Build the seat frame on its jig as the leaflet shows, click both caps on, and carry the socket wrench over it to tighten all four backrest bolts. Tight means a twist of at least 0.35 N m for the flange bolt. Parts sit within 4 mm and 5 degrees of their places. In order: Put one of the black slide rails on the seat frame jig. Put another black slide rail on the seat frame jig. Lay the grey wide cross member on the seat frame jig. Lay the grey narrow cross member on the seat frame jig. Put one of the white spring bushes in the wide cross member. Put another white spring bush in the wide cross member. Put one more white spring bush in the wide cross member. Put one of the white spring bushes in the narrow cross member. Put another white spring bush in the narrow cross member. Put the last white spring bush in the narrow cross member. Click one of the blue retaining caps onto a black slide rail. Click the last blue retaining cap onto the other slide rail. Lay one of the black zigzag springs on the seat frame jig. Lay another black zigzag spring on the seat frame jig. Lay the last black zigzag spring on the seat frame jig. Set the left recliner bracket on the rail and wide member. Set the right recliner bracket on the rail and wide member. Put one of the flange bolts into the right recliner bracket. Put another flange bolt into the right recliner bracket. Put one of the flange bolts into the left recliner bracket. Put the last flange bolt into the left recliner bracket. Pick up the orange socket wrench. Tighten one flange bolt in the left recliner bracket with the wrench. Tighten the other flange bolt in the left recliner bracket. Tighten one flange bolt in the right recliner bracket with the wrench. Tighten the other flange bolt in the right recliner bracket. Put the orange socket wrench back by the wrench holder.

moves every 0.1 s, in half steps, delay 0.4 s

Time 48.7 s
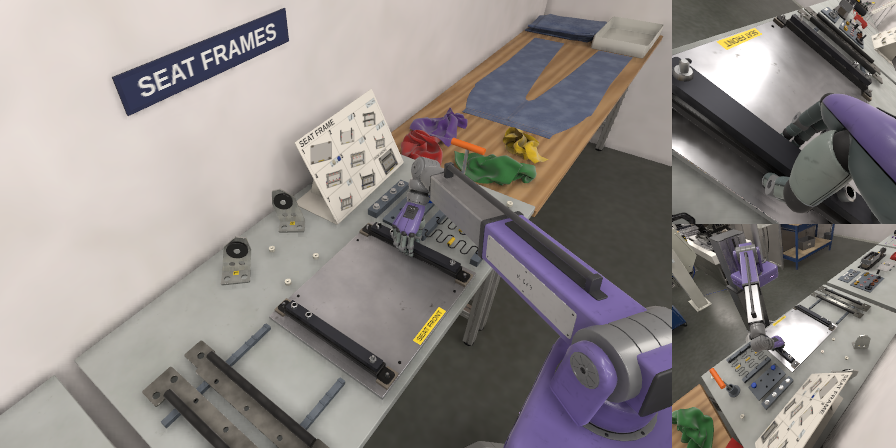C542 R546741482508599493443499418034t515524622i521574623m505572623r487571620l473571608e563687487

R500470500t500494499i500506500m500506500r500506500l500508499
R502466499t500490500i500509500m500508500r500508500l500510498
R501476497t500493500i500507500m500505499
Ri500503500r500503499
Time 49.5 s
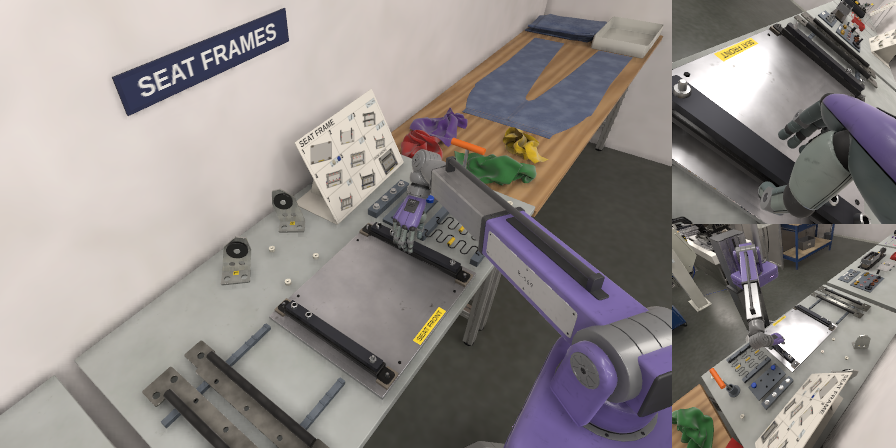C542 R546735482508599493443499418054t515513622i521584623m505582623r488581620l473582606e563682487

R499496498m500499500r500498500l500499500
R485480490t500504500i500496500m500496500r500495500l500495501
R469462476503500501500i500495500m500495500l500496501
R445458450506500499500i500495500m500495500r500495500l500499500
R430468427510498497500i500495500m500496500l500498500
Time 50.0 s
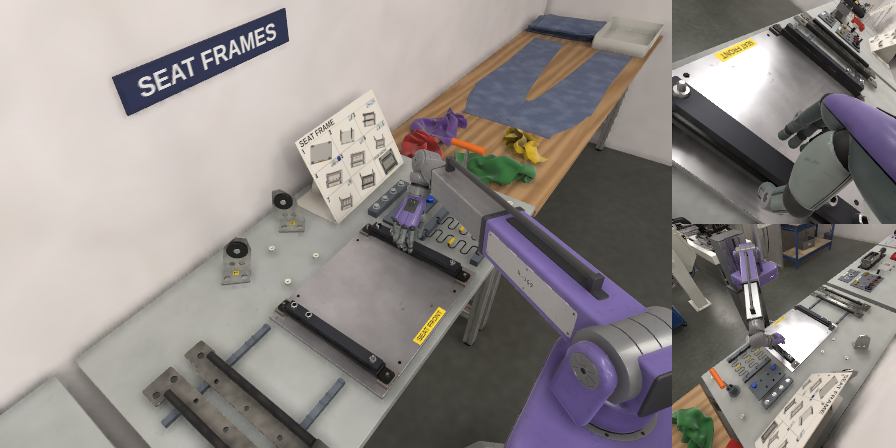C542 R546735482508599493443499418052t515514622i521581623m504581623r488582619l473583606e563682487

R418482408512498493500t500501500i500497500l500497501
R415492399513498495500t500502500l500498501
R413498395513498495500t500503500l500498500
R414500394513498495500t500506499i500496500m500498500l500499500
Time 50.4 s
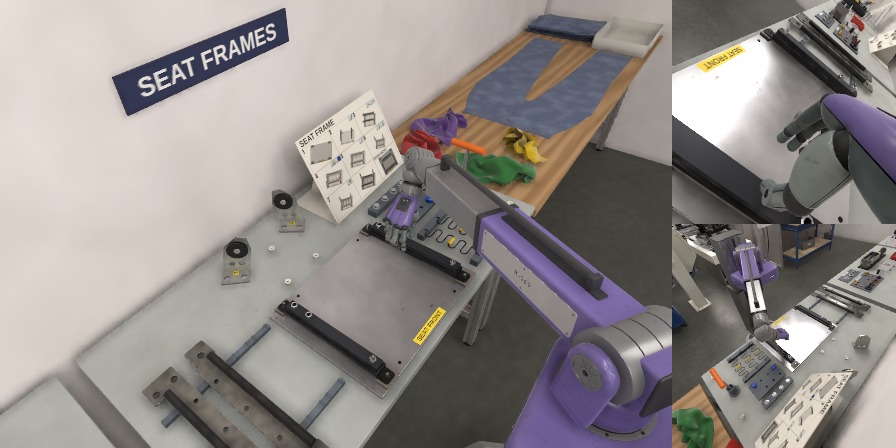C542 R540729477508600495443500418044t515517622i521577623m504576623r488577619l473579607e557677481

R414500394511498496500t500501500i500499500m500501500
R413500392511498496500i500501500m500501500l500499500
R414498394511498496500t500499501i500502500m500501500
R415496396511500496500
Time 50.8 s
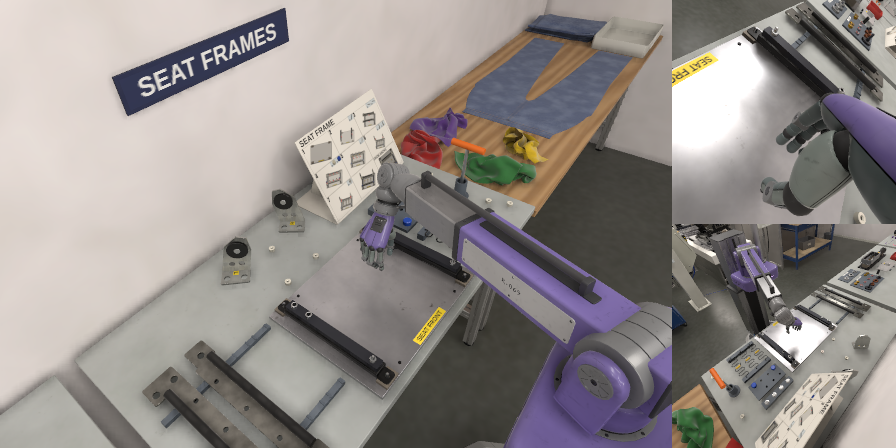C542 R521727455513599506445512417039t515520622i521574623m504574623r488575619l473576607e541672459

R413494395510500497500l500501500
R414492397509500495500
R414490397507500496500
R413488395507500496500l500499500
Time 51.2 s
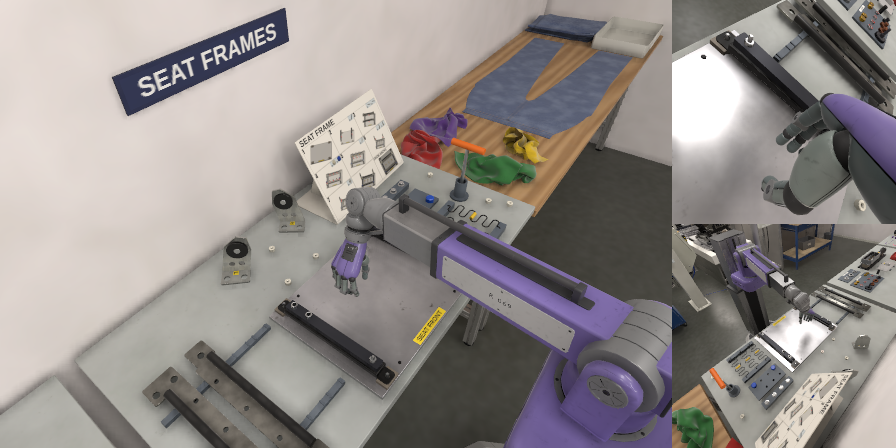C542 R503727434517597515447522418038t515521622i521574623m504574623r488575619l473575607e525670436

R414488397507502496500l500499500
R412486398506502494500
R414484401504502495500
R413484400504504495500l500499500
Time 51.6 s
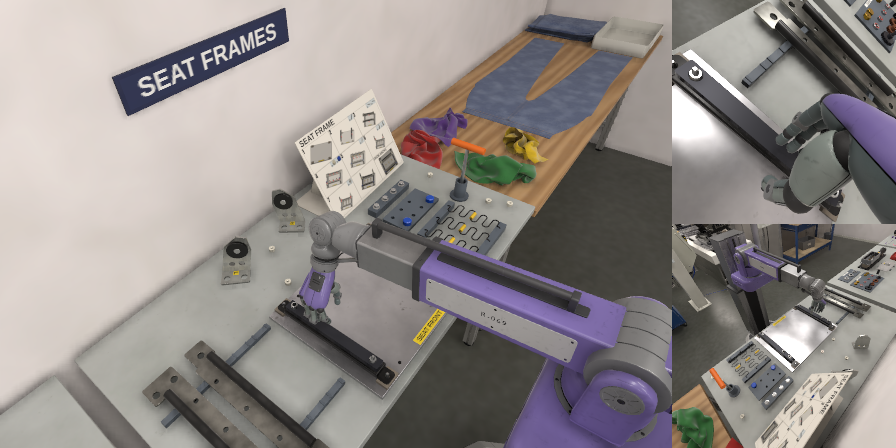C542 R487726416521595521448529420038t515521622i521574623m504574623r488575619l473576607e508668415

R415488400503504496500
R413494400502504495500
R414500401501502493500
R411506401501502493500
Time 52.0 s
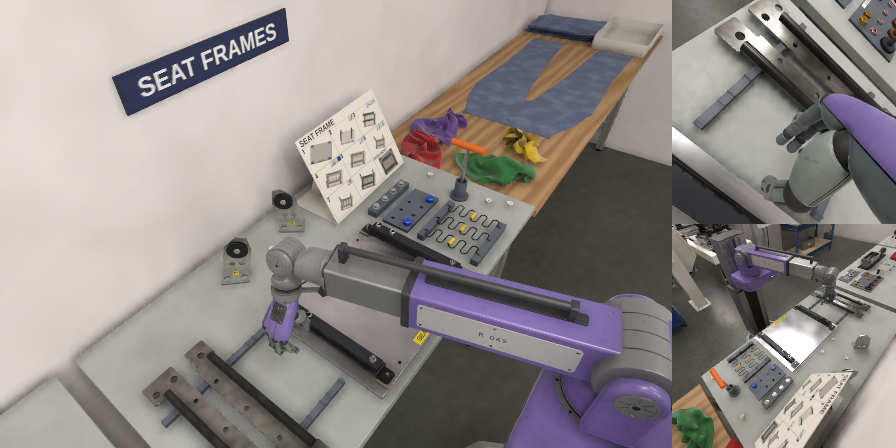C542 R467723392526593526449536422038t515521622i521574623m504574623r488575619l473575607e491666396

R412518402499502494500
R414530406496504493500
R421540415496504493500
R430544427494502494500
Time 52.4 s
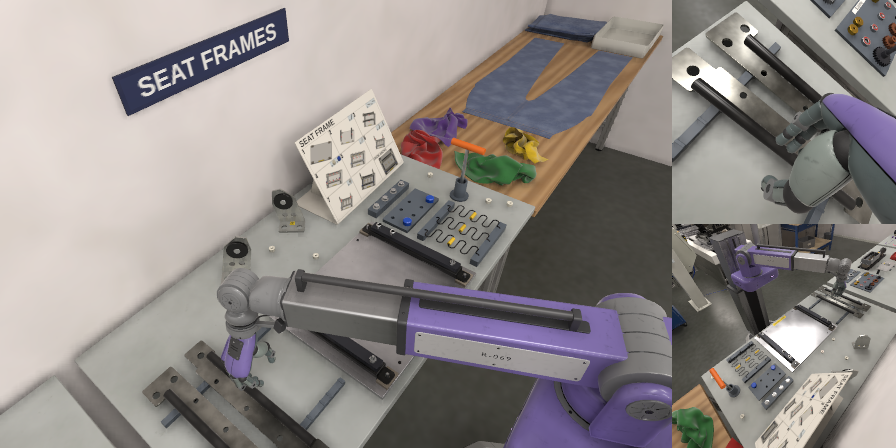C542 R449722372532591528449541424038t515521622i521574623m504574623r488575619l473574607e472664378

R446542448495502496500
R460534469
R479520487
R494508497498500501500
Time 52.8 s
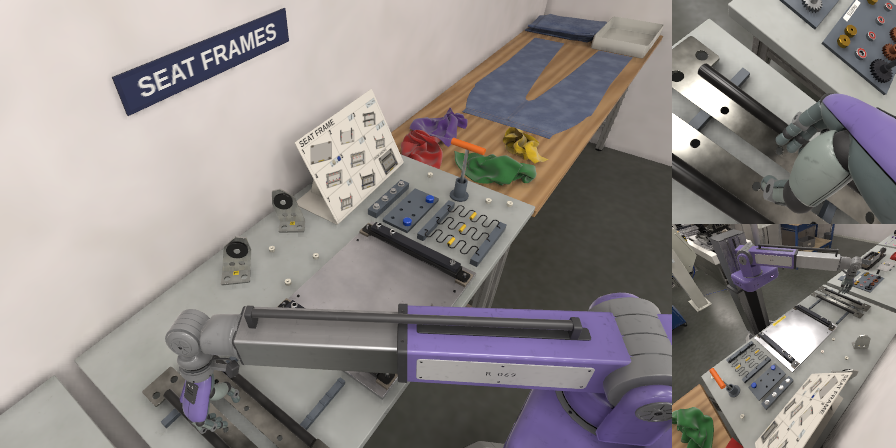C542 R434728355537589526450543425038t515521622i521574623m504574623r488575619l472574607e452670362

hold
hold
hold
hold
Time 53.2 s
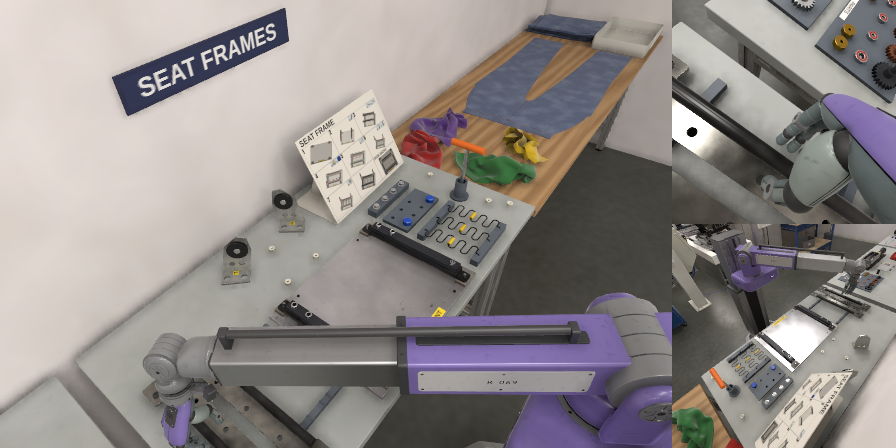C542 R425735347539589524450543425038t515521622i521574623m504574623r488575619l472574607e441676356

hold
R504498503
hold
hold
R503496501
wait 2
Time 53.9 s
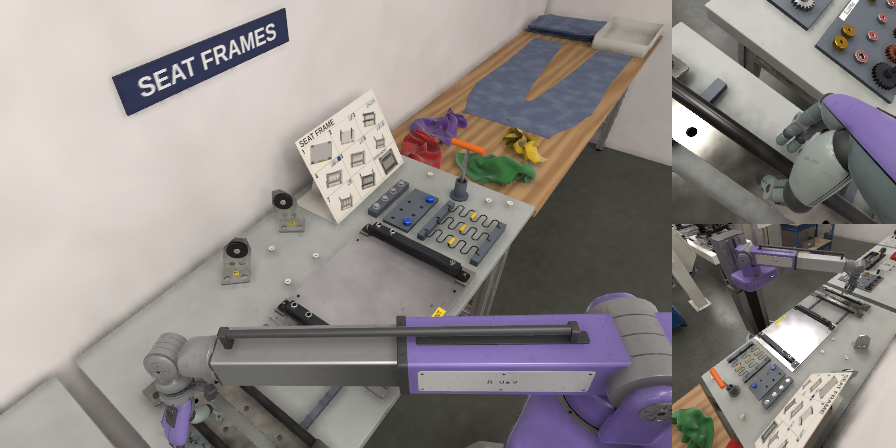C542 R425735347539589524450542424038t515521622i521574623m504574623r488575619l472574607e441677357

R503520501
R502542499
R502544499
R502530499500500500500
R503516501
hold
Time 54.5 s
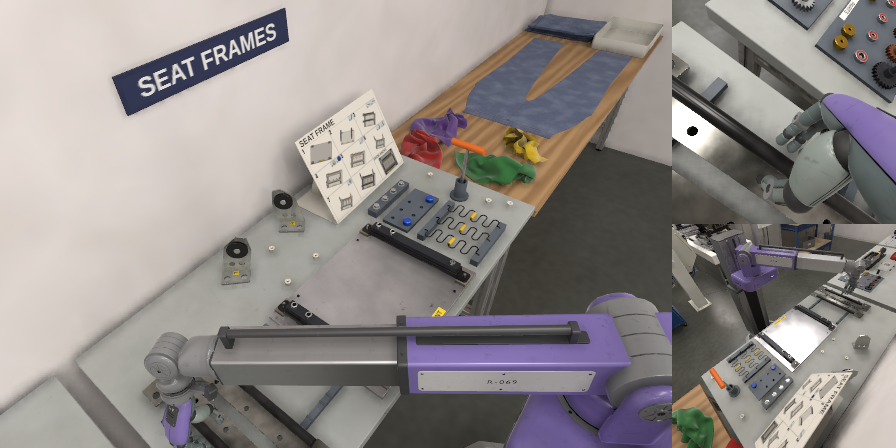C542 R425737347539589524450542424038t515521622i521574623m504574623r488575619l472574607e441678357

hold
hold
Rt500504500i500496500m500497500r500497500l500492501
Rt500506500i500495500m500495500r500496500l500491501
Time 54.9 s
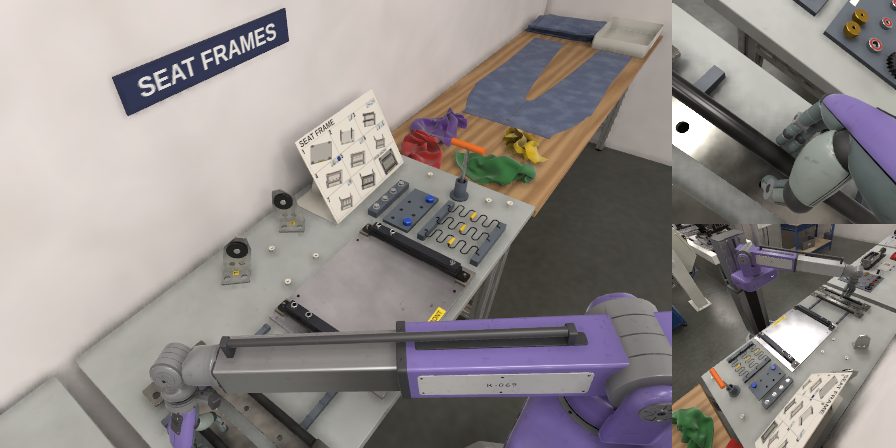C542 R425744347540589524450542424038t515521622i521574623m504574623r488575619l472574607e441684357

Ri500495500r500496500l500493500
Rt500505500i500495500m500495500r500496500l500500499
Rt500505500i500495500m500495500r500496500l500501500
Rt500505500i500495500m500495500r500496500l500498500
Rt500505500i500497500m500495500r500496500l500495500
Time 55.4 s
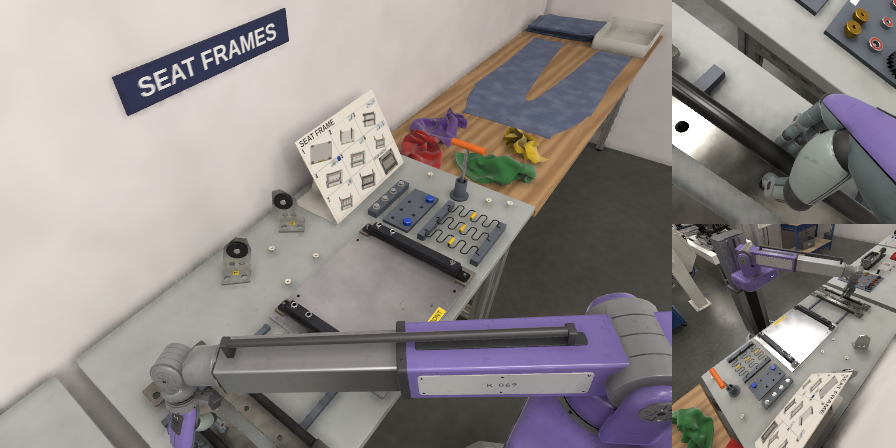C542 R425744347539589524450542424032t515524622i521571623m504572623r488573619l472569608e441684357

Rt500505500i500499500m500495500r500496500l500494500
Rt500500499m500498500r500496500l500494500
Rt502518493i500488497m500496498r500494500l500497500
Rt504534482i499478493m501491495r500494500
